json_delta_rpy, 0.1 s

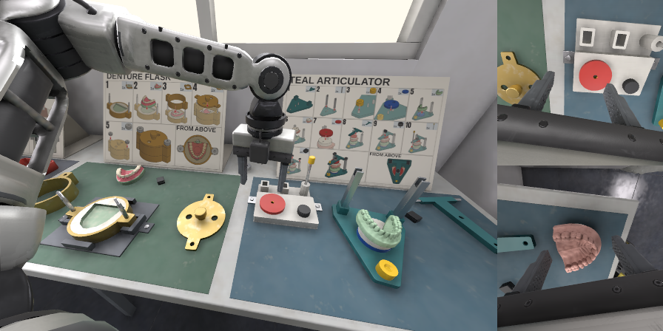R 406 -368 45, 0 0 -100, -82 -57 0, 89. L 400 128 82, 0 0 -100, 12 -99 0, 73. Base. Camera 121 36 327, 75 33 -57, 40 -91 0

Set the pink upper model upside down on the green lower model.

{"right": {"position": {"x": 0.3, "y": 0.0, "z": -4.7}}}
